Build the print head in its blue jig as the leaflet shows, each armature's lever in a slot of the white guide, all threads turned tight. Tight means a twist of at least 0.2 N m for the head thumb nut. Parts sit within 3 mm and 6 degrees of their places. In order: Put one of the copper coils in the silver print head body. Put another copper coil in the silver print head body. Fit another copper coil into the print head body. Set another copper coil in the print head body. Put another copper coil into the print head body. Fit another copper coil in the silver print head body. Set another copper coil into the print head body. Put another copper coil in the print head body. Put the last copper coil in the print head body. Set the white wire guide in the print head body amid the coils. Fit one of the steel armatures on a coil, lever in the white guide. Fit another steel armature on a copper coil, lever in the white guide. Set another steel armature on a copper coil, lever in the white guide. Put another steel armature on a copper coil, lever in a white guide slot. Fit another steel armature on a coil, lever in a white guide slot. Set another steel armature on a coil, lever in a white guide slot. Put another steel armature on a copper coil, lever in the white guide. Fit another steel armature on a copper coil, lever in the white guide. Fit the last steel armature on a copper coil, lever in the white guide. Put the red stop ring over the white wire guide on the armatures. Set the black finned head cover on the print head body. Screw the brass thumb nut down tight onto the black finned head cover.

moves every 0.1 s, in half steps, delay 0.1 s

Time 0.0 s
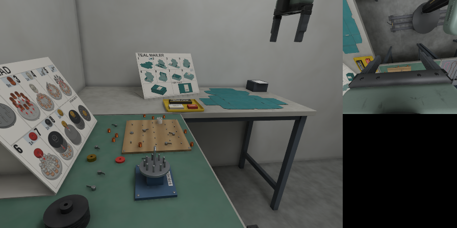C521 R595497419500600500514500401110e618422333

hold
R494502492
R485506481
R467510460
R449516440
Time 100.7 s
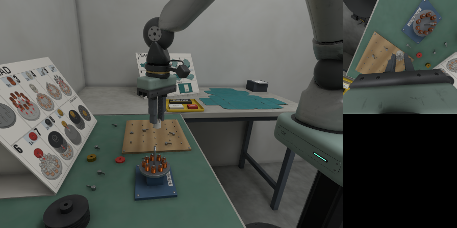C521 R493556375500600500437500422022e563442366

R502486401500504500500
R502492411
R501498428497502499500
R502504455
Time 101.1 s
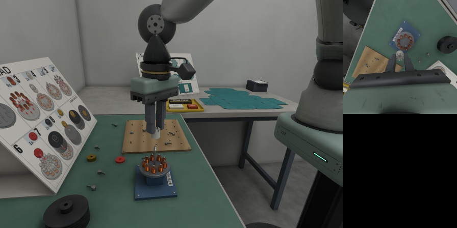C521 R493553354500600501436500423022e567442357

R501508478500502500500
R500506489
R500504496
hold
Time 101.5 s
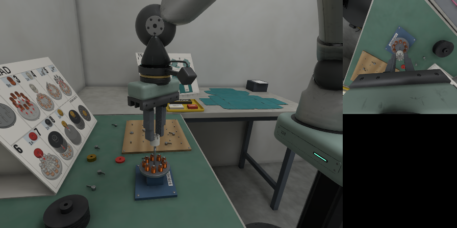C521 R493554349500600500435500424022e567443354

R500500500
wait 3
R500502500
R500504500
R500506500
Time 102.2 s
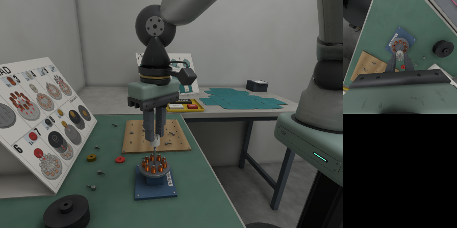C521 R493554349500600500435500424022e567443354

R500508500
R500508500
R500508500
hold
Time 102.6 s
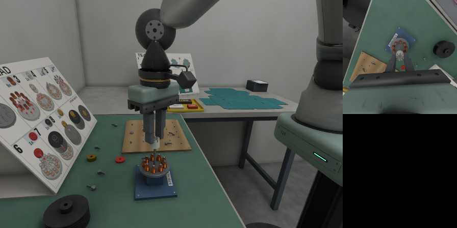C521 R493556349500600500435500424022e566444354

hold
hold
R500508500
R500518500e496508491
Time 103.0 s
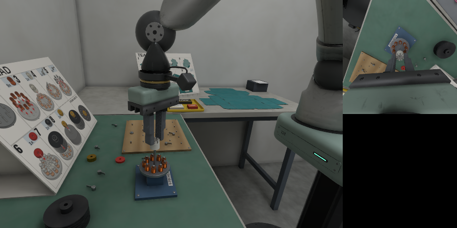C521 R493557349500600500435500424022e566444354

R500530500
R502540499
R500540500
R500534500
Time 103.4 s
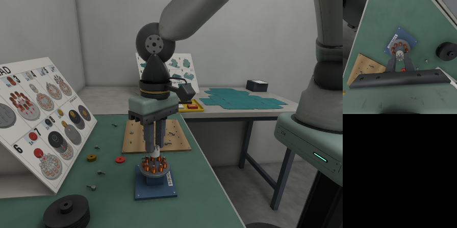C521 R493563349500600500435500424022e563447352

R500524500
R500514500500500500510
R500506500500500500506
hold
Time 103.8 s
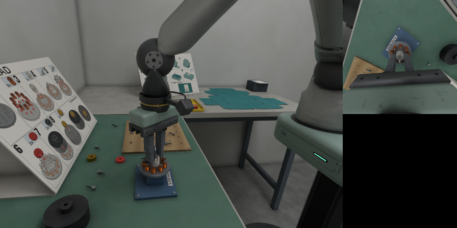C521 R493569349500600500435500424030e561450351

hold
hold
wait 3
R500484500
R500466500500498500504
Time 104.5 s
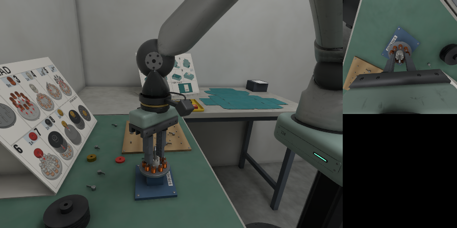C521 R493568349500600500435500424028e561450351

R509454500500488504500
R517450503499478507500
R524462505500472509500
R524482505500468511500
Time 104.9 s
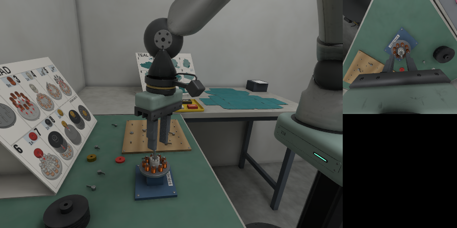C521 R496558349496600499444497417032e567443354

R525494502501466513500
R526500504501466513500
R526504504503466512500
R526506504503468512500
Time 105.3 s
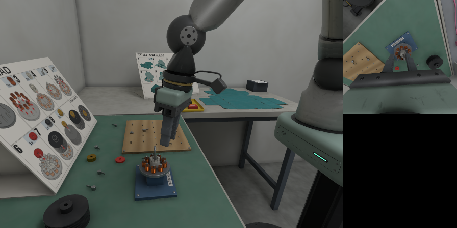C521 R502557350487599498468494405032e573437359

R527506506503468512500
R527508506503466512500
R526512504505466511500
R523516503506470513500
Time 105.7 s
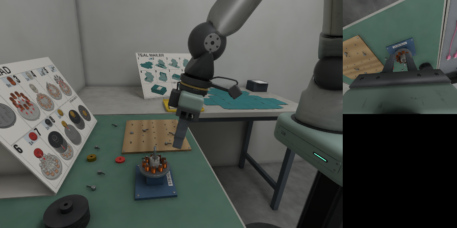C521 R507559351478598496494495400032e578433363

R521518504505474511500
R519518503506478508500
R512516501504486505500
R507514501502492504500
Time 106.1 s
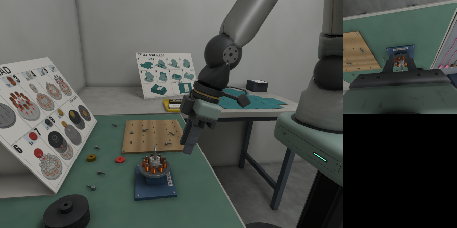C521 R512563351472596496513500401032e579432364

R503510503
hold
hold
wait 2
R497504499499500503500
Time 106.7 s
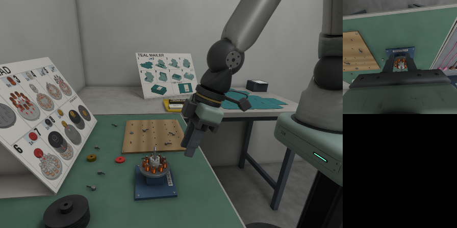C521 R512564352471596495516500401032e578433364

R493512499500500509500
R487520499499500513500
R484524498497502519500
R483526501498502525500
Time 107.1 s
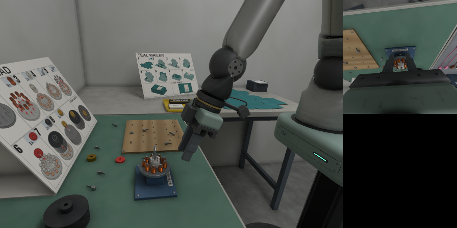C521 R510568351464593495515501401032e576434363

R485524500497500528500
R487520499496500530500
R489516500496500530500
R494512496496500530500
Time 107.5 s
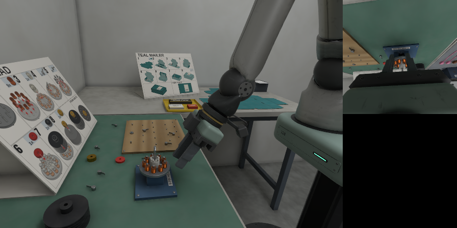C521 R507573352444583493514501401032e571438360

R497506497495498528500
R501500497494498525500
R504498498495498522500
R504496500497498517500
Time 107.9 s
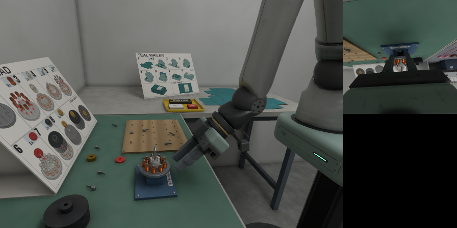C521 R507574351429570489515500401032e566443356

R502496499498500510500
R500498500498500505500
hold
hold
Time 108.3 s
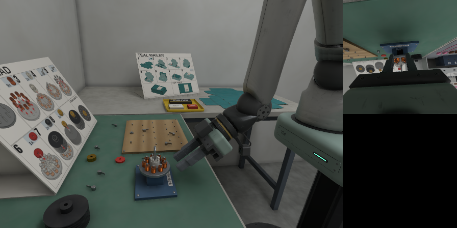C521 R507573351424564488516500401032e563446354

hold
R500504500500500504500
R497510499500500509500
R493518499498500514500
R488522499497500517500
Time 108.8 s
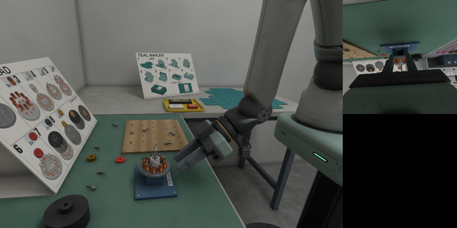C521 R507574351422562488516500401032e562448353

R483522497499500512500
R480518496
R481514497
R484510498
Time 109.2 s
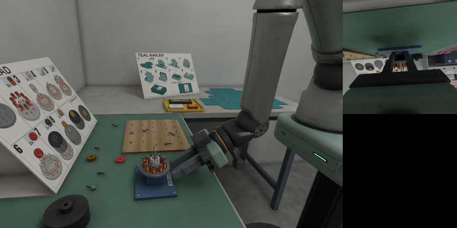C521 R503579350417555487516500401032e555457349

R486506498
R488504499
R493504499
R496502500
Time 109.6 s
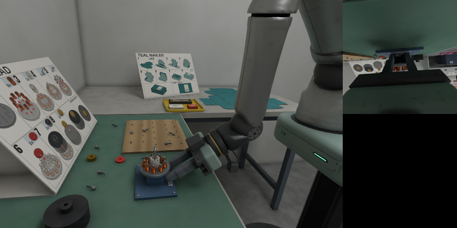C521 R500580350417555487516500401032e554458349

hold
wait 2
R497500499
R497500499500500500497
hold
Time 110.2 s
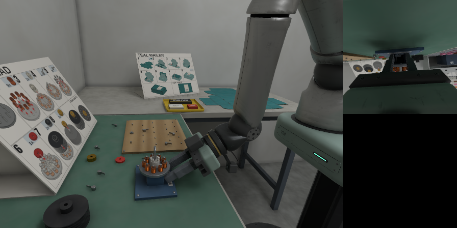C521 R500581350417555487516500401031e553458349

R497500499500500500497
hold
R497500499501500502497
hold
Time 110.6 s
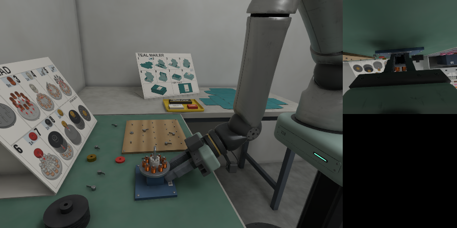C521 R500581350417555487516500401023e553458349

R497500499500500500497
hold
R497500499500500500497
hold
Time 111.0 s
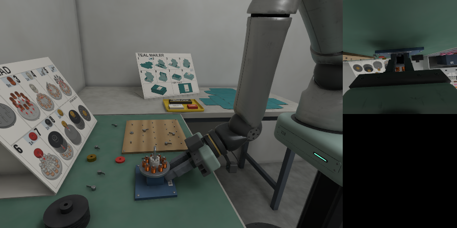C521 R500581350417555487516501401018e554458349

R498500501498500501497
hold
R498502501500500500497
hold
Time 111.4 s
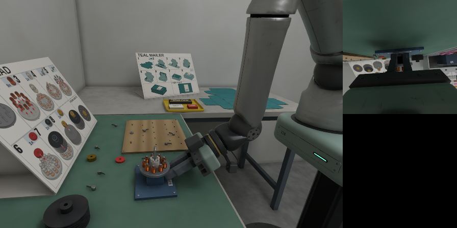C521 R500580350417554487516500401011e553459349

R498500501500500500497
hold
R497500499500500500497
hold
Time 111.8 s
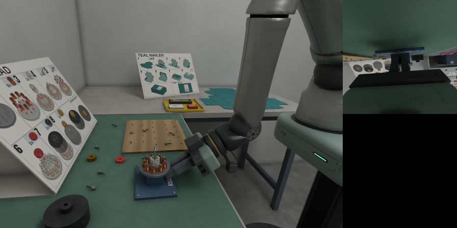C521 R500581350417555487516500401001e553459349

hold
hold
R502500499
R509500500
R519500503
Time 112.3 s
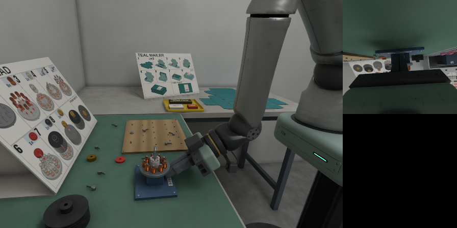C521 R500581350417555487516500401001e553458349

R524498505
R528500505
R530500504
R528500505
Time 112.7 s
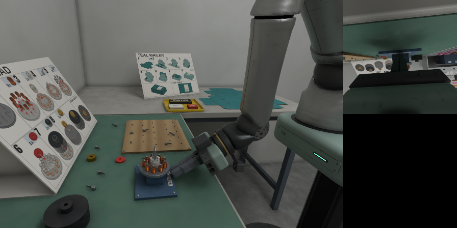C521 R506580351417555487516500401001e554458348

R524500505
R521502504
R516506502
R510508502
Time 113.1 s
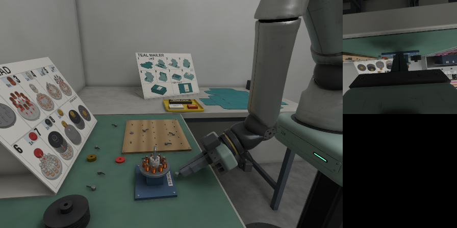C521 R511581352417555487516500401001e554459347

R504510500
R503508501
R500504500
R500502500
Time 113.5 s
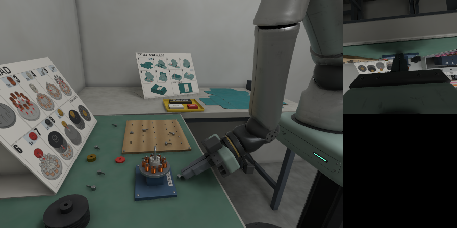C521 R512582352417555487516500401001e553461346

hold
hold
hold
R500500500500500500519
hold
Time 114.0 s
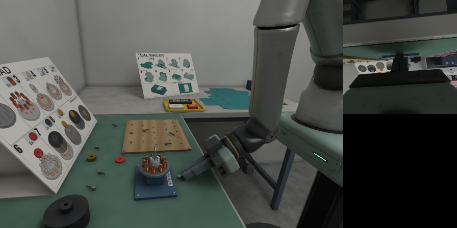C521 R512583352417555487516500401001e553461346

hold
hold
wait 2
R500492500501500497500
R498476501501500493500
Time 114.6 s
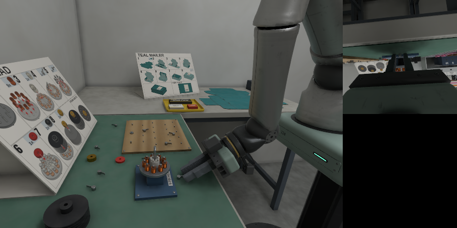C521 R512583352417555487516500401020e553461346

R496464500502500486500
R490458498504500480500
R490462498504500480500
R496474500502500486500
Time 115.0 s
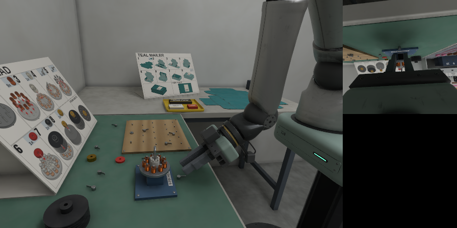C521 R511576351423563488516501401020e561449352

R497486499500500491500
hold
hold
R500500500
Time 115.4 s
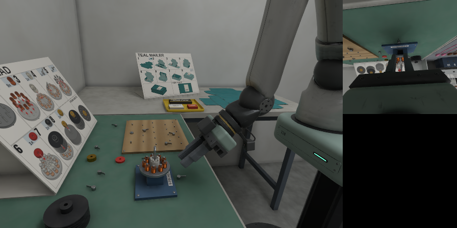C521 R510572351428568489516500401020e567442356

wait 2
R498504501501500497500
R496510500503500492500
R494514501502502486500
R494518501503502481500
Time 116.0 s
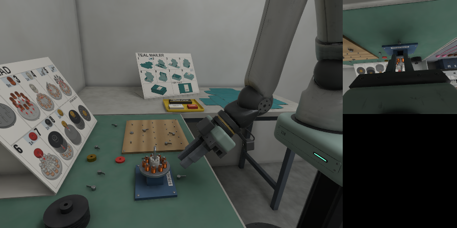C521 R509573351430570489516501401020e567442356

R494520501505502478500
R494520501506502473500
R496516500506502469500
R497512499507502466500
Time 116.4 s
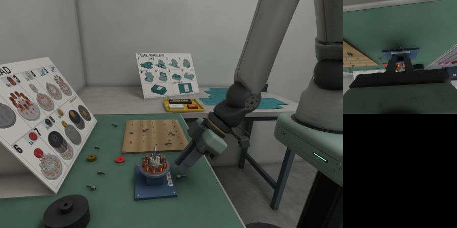C521 R508577351443582493514501401020e566442358

R501506497506500464500
R504498500504500465500
R507492501504500465500
R509486500504500465500
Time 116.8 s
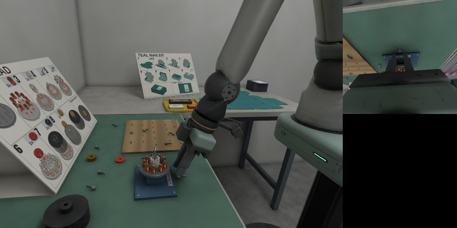C521 R508578351466594497514502401020e566441359

R512482501503500468500
R512480501503498472500
R511480500503498477500
R509482500501500482500
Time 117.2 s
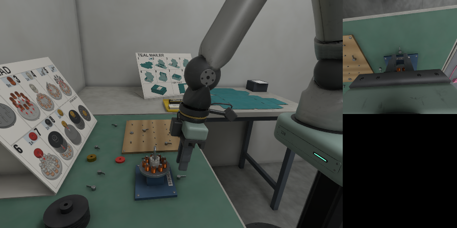C521 R510575351489599499515501401020e566441361

R507486501501500487500
R503492501
R502498499501500497500
hold
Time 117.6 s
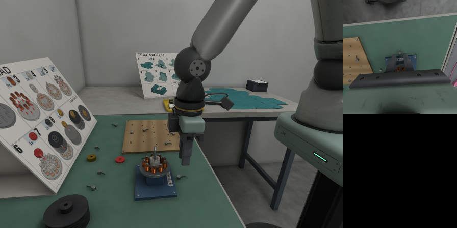C521 R512571352499600500516500401020e566441362

hold
hold
R493510499
R486520498497500499500
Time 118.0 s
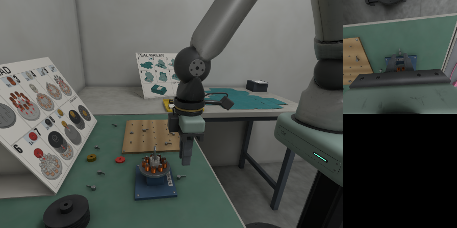C521 R512572352500600500516500401020e566441362

R486522498
R491516500
R496510500
R497504499
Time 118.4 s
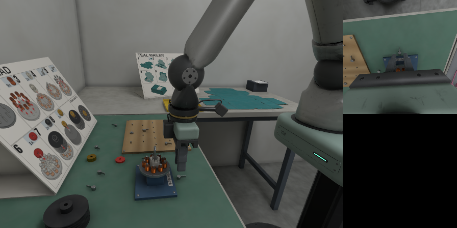C521 R509576351500600499516499401020e562444362

hold
hold
hold
R500510500
R500520500
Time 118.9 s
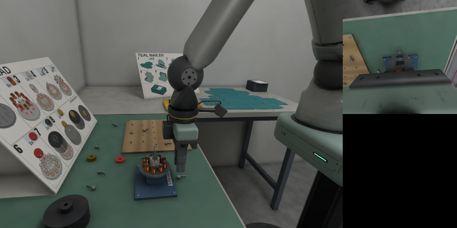C521 R509576351500600499516499401020e561444362

R500528500500502500500
R500530500
R500524500
R500514500
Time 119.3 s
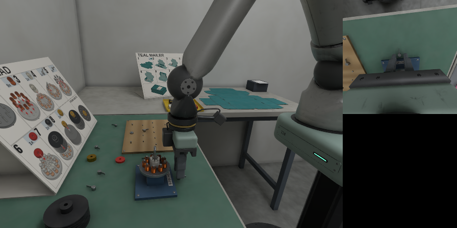C521 R509582351500600499515499401020e558448361

R500506500
hold
hold
R500500500500500500487
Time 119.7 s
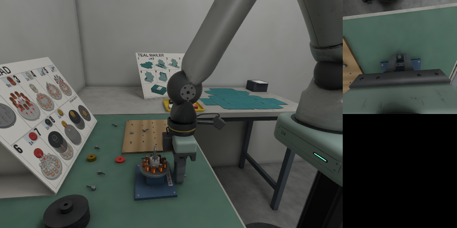C521 R509584351500600499515499401020e557449361

hold
hold
hold
R500500500500502500497
R500500500500502500504
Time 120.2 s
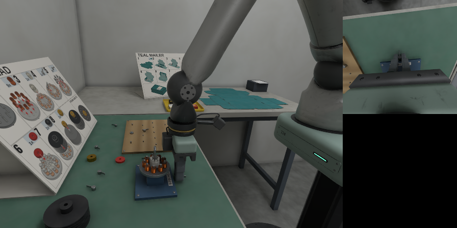C521 R509584351500600499515499401009e557449361

hold
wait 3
R500482500500498500505
R500460500
R495430498500496500500
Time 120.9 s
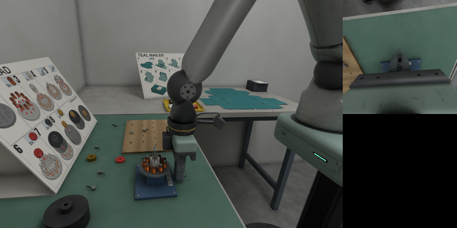C521 R509582351500600499515499401009e558448361

R489408494502492499500e551458506
R478402490502482499500e545464508
R467412484500472500500e530474513
R460438485500466500500
